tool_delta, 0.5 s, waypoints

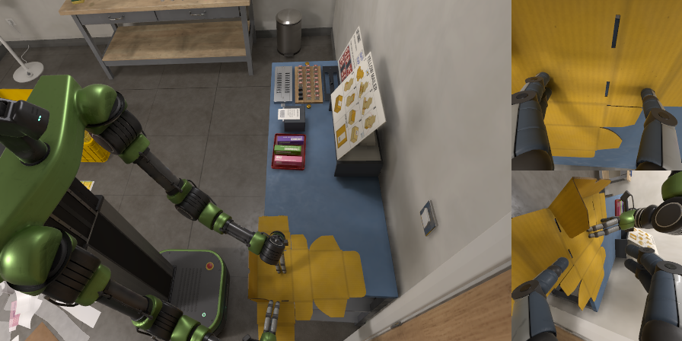R -46 1246 205, 18 37 91, 8 -93 36, 82, tips 0 -51 145, 12 49 147, -12 49 147. L -9 1337 454, 13 99 -2, 5 1 100, 126, tips 0 76 145, 12 -74 146, -12 -75 146. Base. Camera 2155, -7 83 55, 100 9 0

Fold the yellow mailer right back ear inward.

R408481505513468514499t500500499i500500500m500500500 L504504509497500500492t500498500i500520505m500501500 B500500500
